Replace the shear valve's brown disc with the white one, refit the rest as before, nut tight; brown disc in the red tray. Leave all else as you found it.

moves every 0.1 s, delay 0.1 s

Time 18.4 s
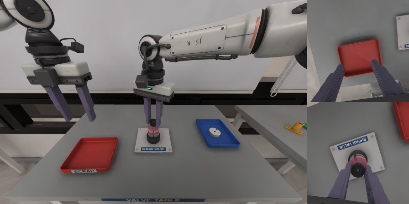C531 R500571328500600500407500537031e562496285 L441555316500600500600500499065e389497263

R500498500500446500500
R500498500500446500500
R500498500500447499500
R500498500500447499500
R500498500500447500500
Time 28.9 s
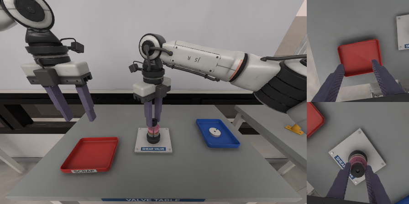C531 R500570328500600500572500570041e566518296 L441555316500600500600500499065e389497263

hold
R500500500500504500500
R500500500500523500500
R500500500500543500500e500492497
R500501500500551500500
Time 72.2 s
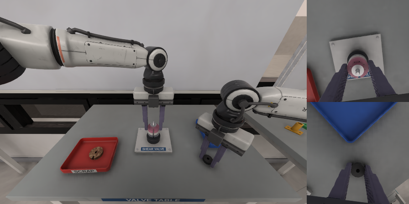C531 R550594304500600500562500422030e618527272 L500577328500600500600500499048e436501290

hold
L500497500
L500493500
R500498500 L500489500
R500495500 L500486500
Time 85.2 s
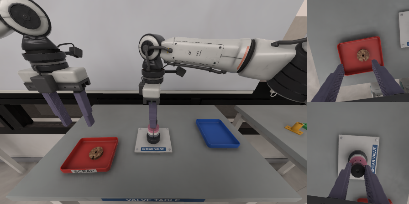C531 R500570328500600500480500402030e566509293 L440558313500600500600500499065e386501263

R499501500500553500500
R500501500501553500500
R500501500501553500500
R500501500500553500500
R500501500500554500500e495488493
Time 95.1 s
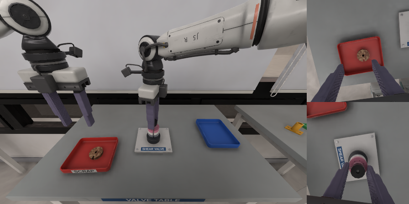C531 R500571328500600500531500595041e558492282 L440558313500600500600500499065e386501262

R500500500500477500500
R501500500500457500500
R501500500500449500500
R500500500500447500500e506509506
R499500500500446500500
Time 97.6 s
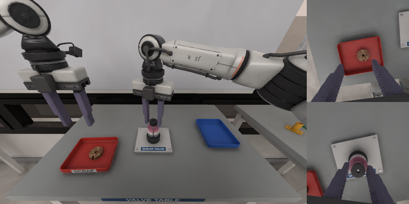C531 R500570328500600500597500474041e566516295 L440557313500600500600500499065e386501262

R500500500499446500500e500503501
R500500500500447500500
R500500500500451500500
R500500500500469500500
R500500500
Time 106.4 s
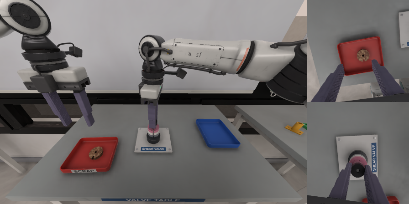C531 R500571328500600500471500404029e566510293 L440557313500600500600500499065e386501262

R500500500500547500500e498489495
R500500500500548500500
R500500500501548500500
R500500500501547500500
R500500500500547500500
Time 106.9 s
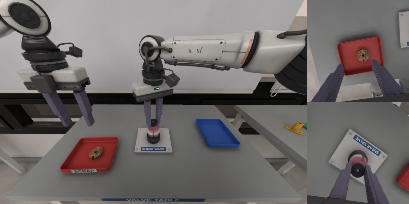C531 R500571328500600500406500465029e565505291 L440557313500600500600500499065e386501262

R500500500500548500500
R499500500500548500500
R499500500500548500500
R499500500500548500500e494488493
R499500500500538500500
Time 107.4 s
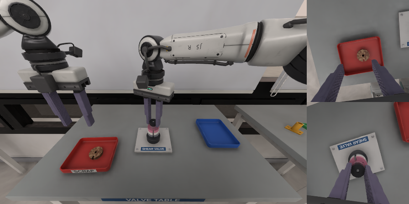C531 R500571328500600500415500552029e563501288 L440557313500600500600500499065e386501262

R499500500500519500500
R500500500500507500500
hold
hold
R500500501500515500500
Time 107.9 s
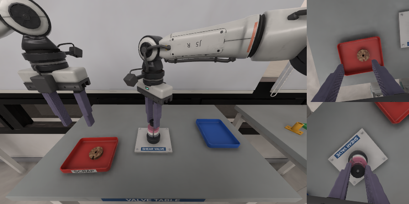C531 R500571328500600500436500577030e562498287 L440558313500600500600500499065e386501262

R500500501500527500500
R500500500500520500500
hold
hold
R500500500500516500500
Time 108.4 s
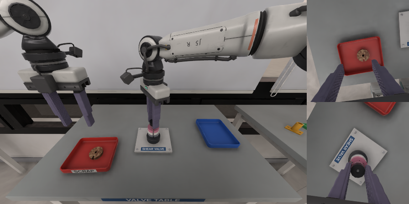C531 R500571328500600500457500590031e562497286 L440557313500600500600500499065e386501262

R500500500500530500500
R500500500500533500500
R499500500500531500500
R500500500500519500500
R500500500500507500500
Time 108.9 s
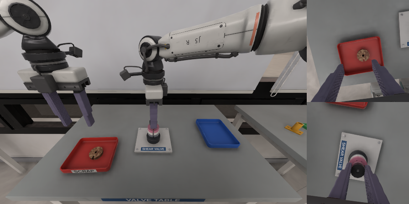C531 R500571328500600500501500600030e560494284 L440557313500600500600500499065e386501262

hold
hold
R501500500500502500518
hold
hold
hold
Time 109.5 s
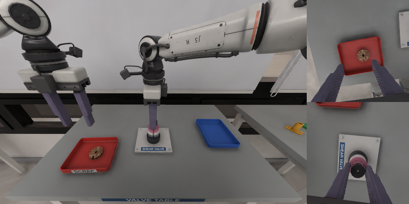C531 R500571328500600500507500600046e560494284 L440557313500600500600500499065e386501262

hold
hold
R499498500
R499495500
R500490500
R500485500
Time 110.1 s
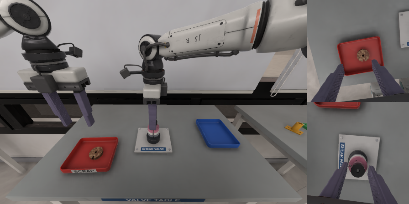C531 R500570328500600500508500600048e560494284 L440557313500600500600500499065e386501262

R502481499500495500500
R505477498500488500500
R514476495500483500500
R525479490500481499500
R535485486500481499500
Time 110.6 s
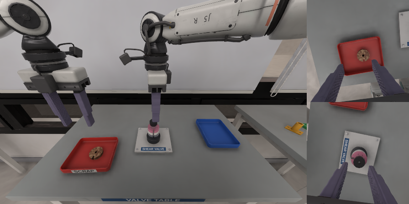C531 R503559327500600500492500600048e563491281 L440558313500600500600500499065e386501262

R542491484500482500500
R544496483499482500500
R542497484499481500500e540501485
R535498486499481499500
R525498490500482499500
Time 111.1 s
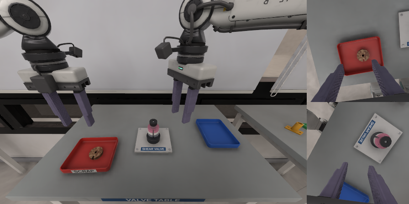C531 R525554318500600501456499590048e586489274 L440557313500600500600500499065e386501262

R515499494500486499500
R506500498
R501500500499499500500
hold
hold
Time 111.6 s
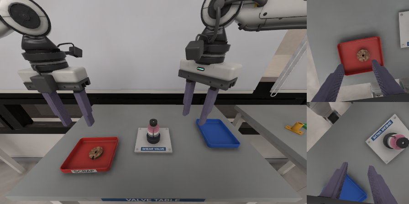C531 R532554315500600501439500579048e593491271 L440557313500600500600500499065e386501262

hold
hold
hold
hold
hold
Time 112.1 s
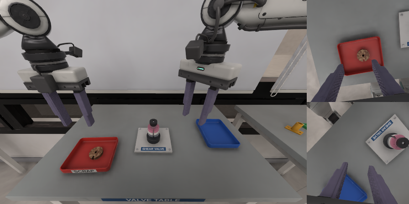C531 R532554315500600500439500580048e593491271 L440557313500600500600500499065e386501262

hold
hold
hold
hold
hold
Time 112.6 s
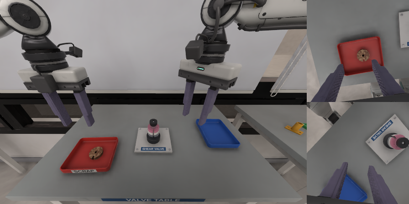C531 R532554315500600500439500580048e593491271 L440557313500600500600500499065e386501262

done
